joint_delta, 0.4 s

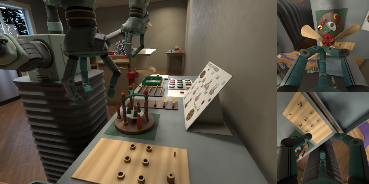R joints 122 64 -103 109 -117 126 -18, 420 -366 286, 1 -2 -100, -95 -32 -1, 67, tips 0 -42 147, 36 21 146, -37 21 147. L joints 109 11 -77 87 -106 128 64, 417 -23 350, -18 -10 -98, 88 44 -20, 4, tips 0 12 146, 8 -4 147, -7 -4 147. Torso joints 385. Base. Camera 614 -660 401, -24 91 -33, 97 24 -4

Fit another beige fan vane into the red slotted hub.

R500500500501500500501501t500499500i501501500m500500500 L462491504514485470564496t500500500i488502494m513500494 B500500500
